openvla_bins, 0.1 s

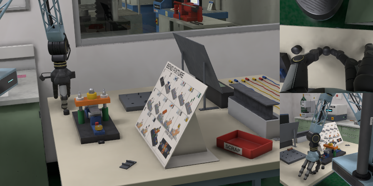R -362 50 2136, 5 96 26, -24 -25 94, 22, tips 0 -24 176, 30 120 161, 0 22 177, -30 120 161. Base. Camera 642, -4 -96 -27

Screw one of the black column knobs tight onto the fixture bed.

128 127 128 128 128 128 12 128 128 128 128 126 130 128 128 128 128 126 130 128 128 128
